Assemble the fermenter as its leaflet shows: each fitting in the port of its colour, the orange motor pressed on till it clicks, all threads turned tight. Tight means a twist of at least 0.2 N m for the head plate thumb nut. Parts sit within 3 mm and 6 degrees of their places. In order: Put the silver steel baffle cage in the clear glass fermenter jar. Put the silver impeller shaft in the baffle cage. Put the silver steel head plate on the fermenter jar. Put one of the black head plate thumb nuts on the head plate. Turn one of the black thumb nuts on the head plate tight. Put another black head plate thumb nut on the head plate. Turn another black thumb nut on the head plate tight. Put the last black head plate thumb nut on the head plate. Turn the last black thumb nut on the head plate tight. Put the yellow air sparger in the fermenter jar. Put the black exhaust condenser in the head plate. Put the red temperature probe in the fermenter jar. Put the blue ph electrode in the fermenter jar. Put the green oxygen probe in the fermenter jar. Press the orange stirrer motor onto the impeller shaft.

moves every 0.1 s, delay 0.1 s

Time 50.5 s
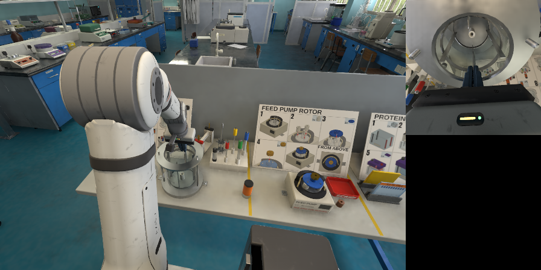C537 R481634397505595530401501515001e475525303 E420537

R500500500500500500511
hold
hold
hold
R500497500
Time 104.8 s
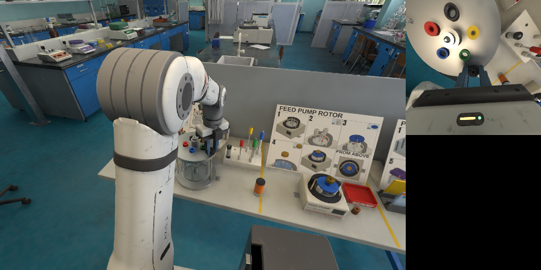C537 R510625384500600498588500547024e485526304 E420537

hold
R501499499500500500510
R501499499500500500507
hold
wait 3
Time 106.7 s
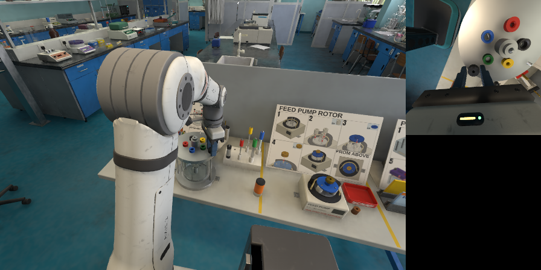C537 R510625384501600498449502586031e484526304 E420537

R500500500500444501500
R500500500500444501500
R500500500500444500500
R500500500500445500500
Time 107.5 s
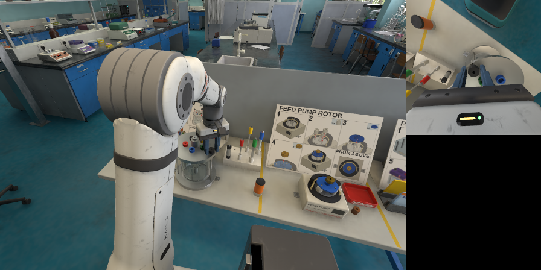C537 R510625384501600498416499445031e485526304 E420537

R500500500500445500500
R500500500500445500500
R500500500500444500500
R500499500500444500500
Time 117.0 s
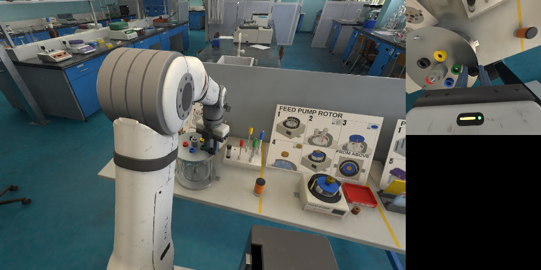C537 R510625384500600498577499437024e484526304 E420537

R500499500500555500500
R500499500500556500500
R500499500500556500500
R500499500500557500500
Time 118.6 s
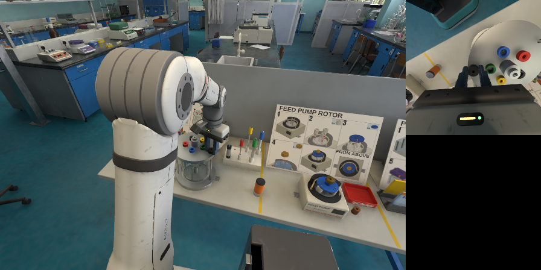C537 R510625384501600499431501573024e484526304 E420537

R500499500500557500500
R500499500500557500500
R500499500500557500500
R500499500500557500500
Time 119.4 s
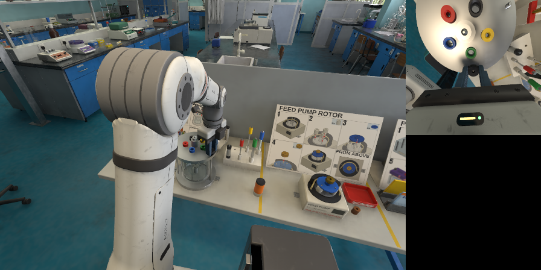C537 R510625384501600499578500563024e484526304 E420537

R500499500499557500500
R500499500500553500500
R500499500500534500500
R500499500500513500500
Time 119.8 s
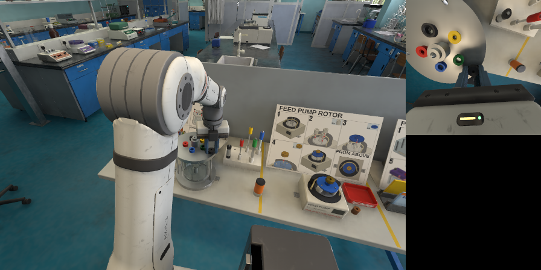C537 R510625384501600499600499498024e484526304 E420537

hold
hold
R500499500500500500510
R500499500500500500507
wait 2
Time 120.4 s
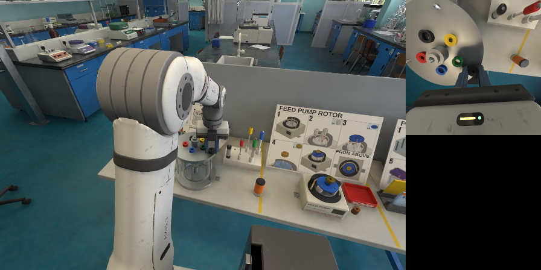C537 R510625384501600499600499496031e484526304 E420537

R500500500500496500500
R500500500500477500500
R500500499500456500500
R500500499500444500500
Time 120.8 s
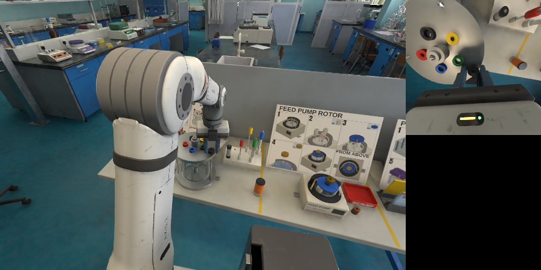C537 R510625384501600499598500518031e484526304 E420537

R500499500500442501500
R500500500500442501500
R500500500500443500500
R500500500500443500500
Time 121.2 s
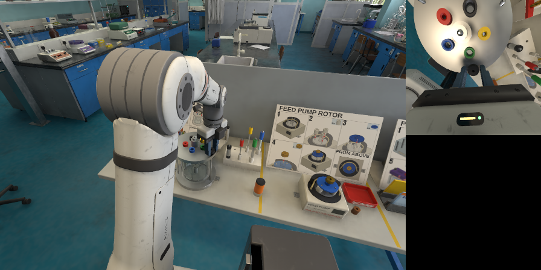C537 R510625384500600499553501585031e484526304 E420537

R500499500500442500500
R500500500500442500500
R500500500500442500500
R500500500500442500500
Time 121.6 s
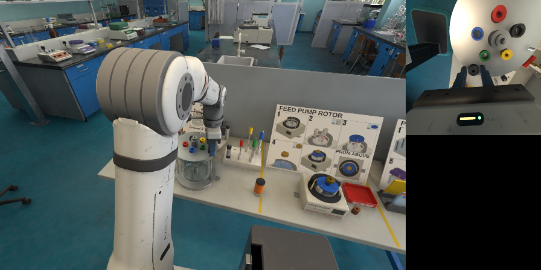C537 R510625384501600499473502596031e484526304 E420537

R500500500500443500500
R500500500500443500500
R500500500500442500500
R500500500500442500500
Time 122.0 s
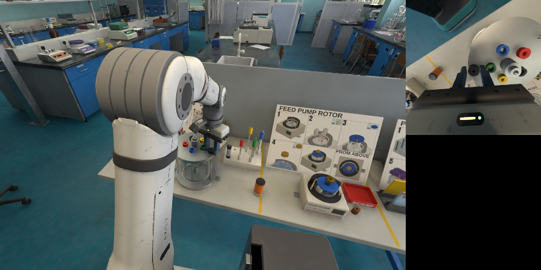C537 R510625384501600499410501544031e484526304 E420537

R500499500500442500500
R500499500500442500500
R500500500500443500500
R500500500500443500500
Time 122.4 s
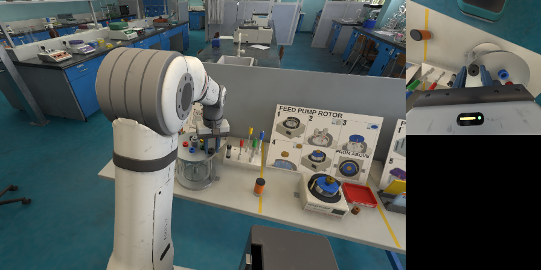C537 R510625384501600499407500463031e484526304 E420537

R500500500500442500500
R500500500500442500500
R500500500500442500500
R500500500500442500500
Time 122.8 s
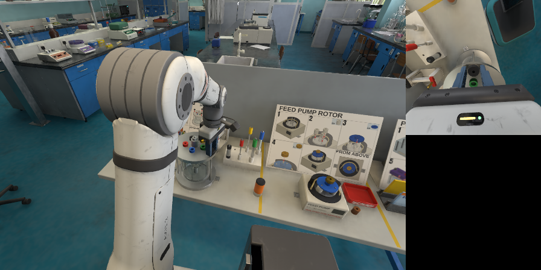C537 R510625384500600499465499406031e484526304 E420537

R500500500500446500500
R500500500500466500500
R499500500500487500500
hold
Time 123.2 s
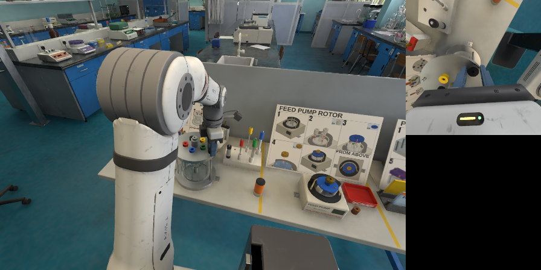C537 R510625384500600499526498403031e484526304 E420537

R500499500500500500483
hold
hold
hold
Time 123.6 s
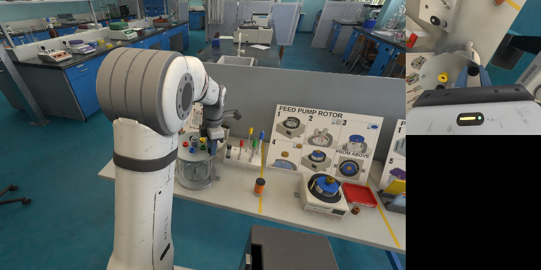C537 R510625384500600499526499403024e484526304 E420537

R500500500500504500500
R500500500500522500500
R500500500500541500500
R500500500500551499500
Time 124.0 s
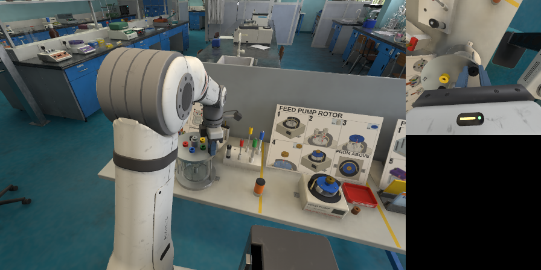C537 R510625384500600499506499400023e484526304 E420537

R500500500500553499500
R500500500500553500500
R500500500500553500500
R500500500500553500500
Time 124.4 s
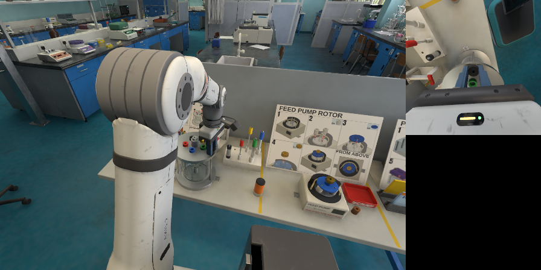C537 R510625384501600499435499424023e484526304 E420537

R500500500500553500500
R500500500500553500500
R500500500500554500500
R500500500500554500500
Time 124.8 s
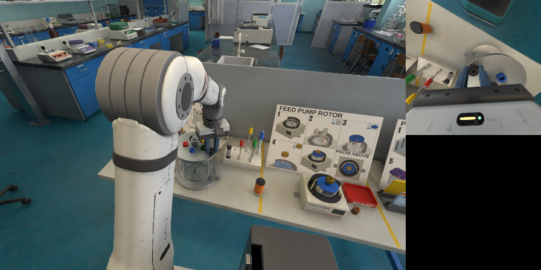C537 R510625384501600499400501490023e484526304 E420537

R501500500500553500500
R501500500500553500500
R501500500500553500500
R501500500500553500500
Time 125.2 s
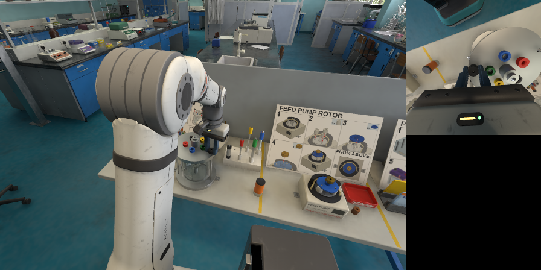C537 R510625384501600499422501563023e485526304 E420537

R501500500500553500500
R501500500500554500500
R501500500500554500500
R501500500500553500500
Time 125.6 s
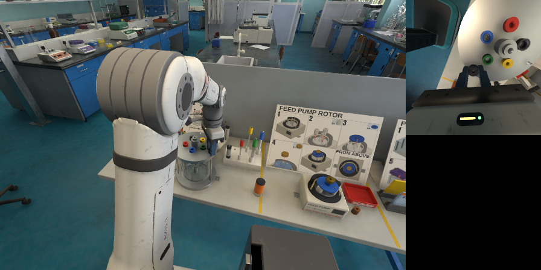C537 R510625384500600498488502599023e485526304 E420537

R501500500500551500500
R501500500500544500500
R501500499500535500500
R501500499500530500500
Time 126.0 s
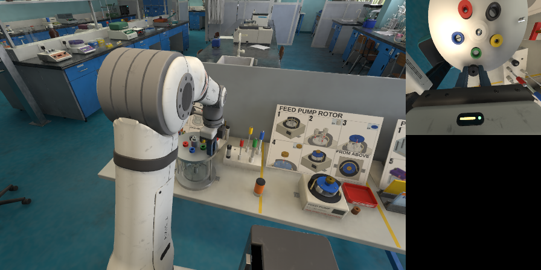C537 R510625384500600498553501585023e485526304 E420537

R501500499500529500500
R501500499500529500500
R501500499500527500500
R501500499500518499500
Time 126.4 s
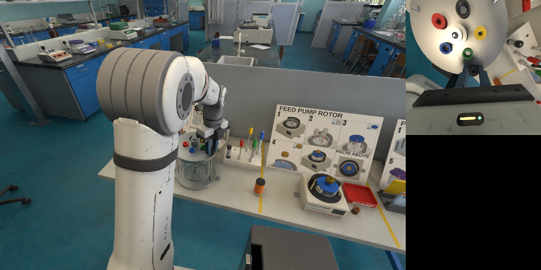C537 R510625384500600499582501557023e485526304 E420537

hold
hold
R501500499499501500500
hold
hold
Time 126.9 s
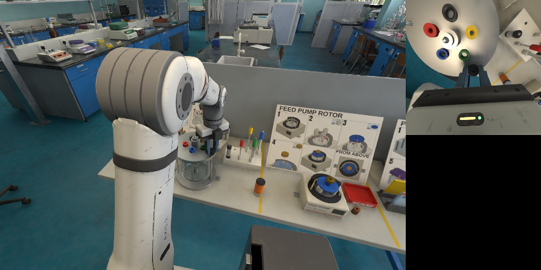C537 R510625384500600499588500548023e485526304 E420537

R501500499500509500500
R501500499500515500500
R500500499499512500500
hold
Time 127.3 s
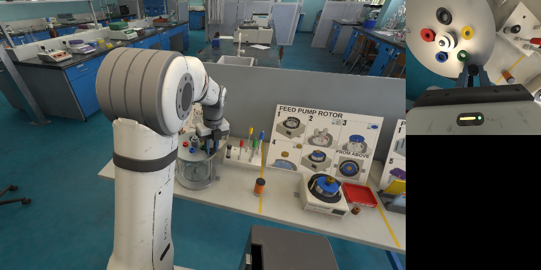C537 R510625384500600499593500536023e485526304 E420537

hold
R500500500500502500510
R500500500500501500508
R500500500500501500500
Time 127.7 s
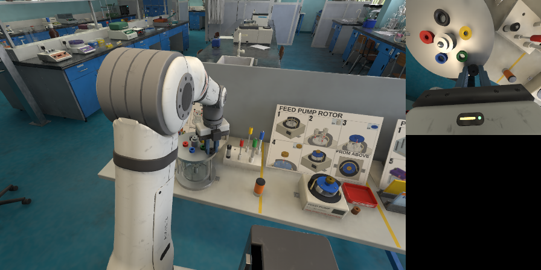C537 R510625384500600499594500535031e484526304 E420537

hold
R500498500
R500490500
R499480499500499500500
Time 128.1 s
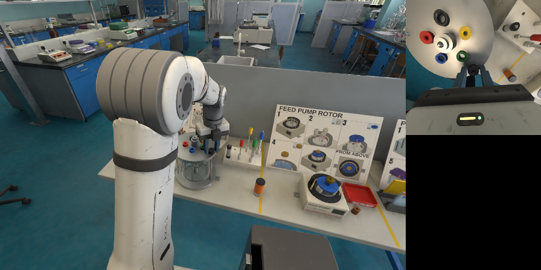C537 R510623384500600499594500535031e484526303 E420537

R493470499501493499500
R485465498501486498500
R476468498502478496500
R470477498502472495500
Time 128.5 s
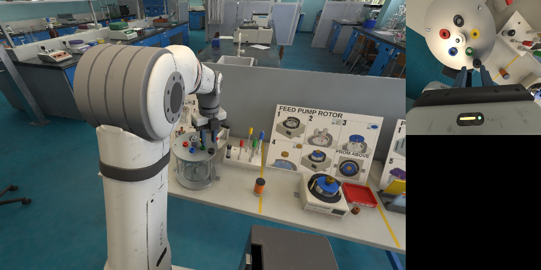C537 R504610383503600501586497551031e480523296 E420537

R467482497502470495500
R466483497502469496500
R467482498503469496500
R467483498503469495500
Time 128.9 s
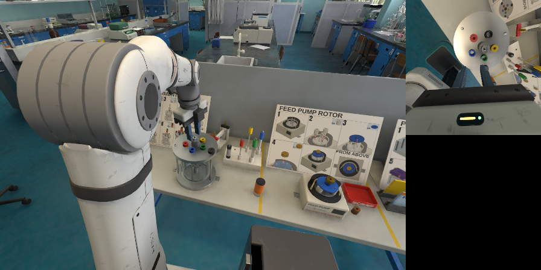C537 R490603382508599507554490583031e476521288 E420537

R466483498502470495500
R466483498502470496500
R466482498502469496500
R466483497503469495500
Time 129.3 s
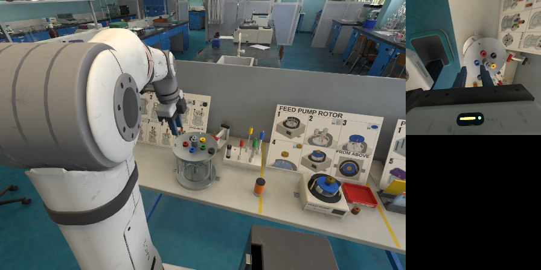C537 R476596381511598514512484598031e473520281 E420537

R466482498503469495500
R466483498502469496500
R466483498502469496500
R465483497503470496500
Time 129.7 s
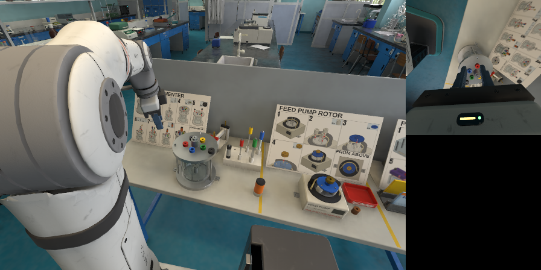C537 R462588381509597522467482593031e473519276 E420537

R465482498503470496500
R465482498502469496500
R465483498502469496500
R464483497503469496500
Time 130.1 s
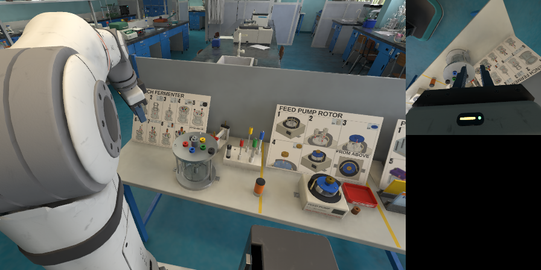C537 R447581380504596528429482568031e472519274 E420537

R464482497503469496500
R465483497503469495500
R465483498503470495500
R465483497502470496500
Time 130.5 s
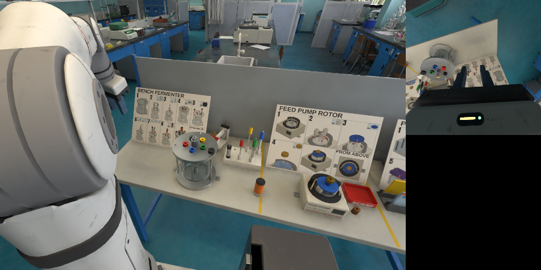C537 R432574379497594533405486530031e472519274 E420537

R465483496502469496500
R465483497503469496500
R464482496503469496500
R465483496503470496500
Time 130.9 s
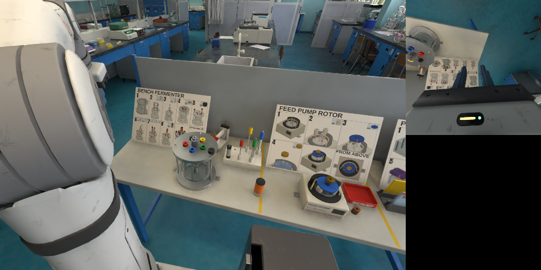C537 R417566377488594532401492485031e470519277 E420537

R469485497502473496500
R474487497502477497500
R480490498502482498500
R486493498501487498500
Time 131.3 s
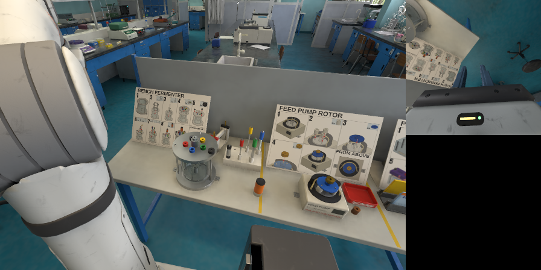C537 R406561376482594530412498453031e467520281 E420537

R491496499501492499500
R494498500500496500500
R498498499500498500500
hold
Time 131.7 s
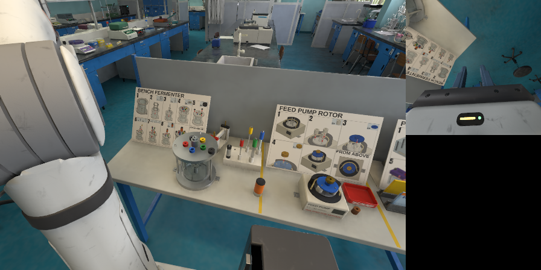C537 R403560375481594528416499446031e465520282 E420537

R500499500
hold
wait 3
B501500500
B506500500
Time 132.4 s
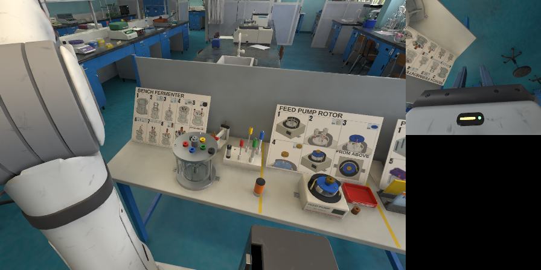C537 R403560375481594528416499445031e465520282 E420537

B512500499
B518500498
B524500497
B530500496
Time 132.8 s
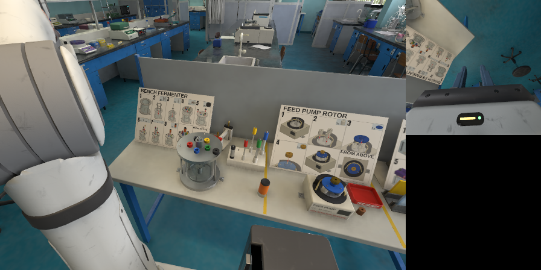C537 R403560375481594528416499445031e465520282 E420537

B535500495
B540500494
B545499493
B549499492
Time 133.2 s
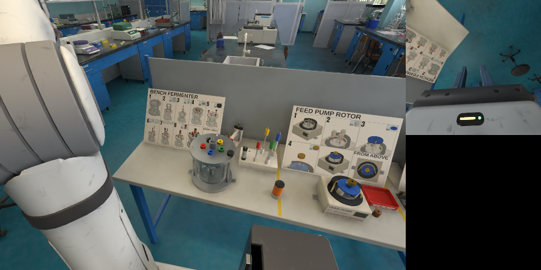C537 R403559375481594528416499445031e465520282 E420537

B552499492
B555499493
R500500500 B557499493
B558499493
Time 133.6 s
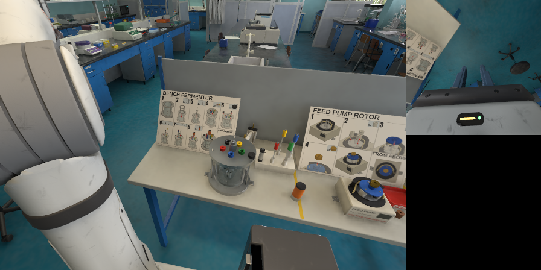C537 R403560375481594528416499445031e465520282 E420537

B558499493
B558499494
B556499495
B554499496
